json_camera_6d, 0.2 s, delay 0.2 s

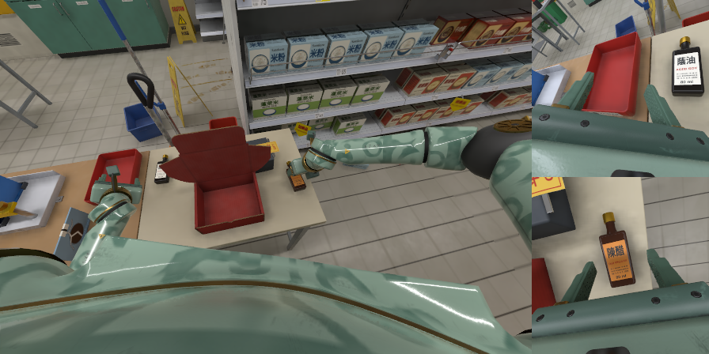R 130 -24 663, -10 17 98, 96 -24 14, 76. L -491 11 600, -54 -38 75, 77 15 62, 76. Base. Camera 1451, 0 -51 -86
{"right": {"position": [0.130, -0.024, 0.663], "rotation": [-0.260, -0.955, 0.143, 0.961, -0.241, 0.137], "gripper": 0.076}, "left": {"position": [-0.491, 0.011, 0.600], "rotation": [0.352, -0.912, -0.210, 0.767, 0.153, 0.624], "gripper": 0.076}, "base": [0.000, 0.000, 0.000]}

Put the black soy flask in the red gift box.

{"right": {"position": [0.129, -0.024, 0.663], "rotation": [-0.260, -0.955, 0.143, 0.961, -0.241, 0.137], "gripper": 0.076}, "left": {"position": [-0.470, -0.007, 0.629], "rotation": [0.132, -0.983, -0.125, 0.891, 0.063, 0.450], "gripper": 0.076}, "base": [0.000, 0.000, 0.000]}
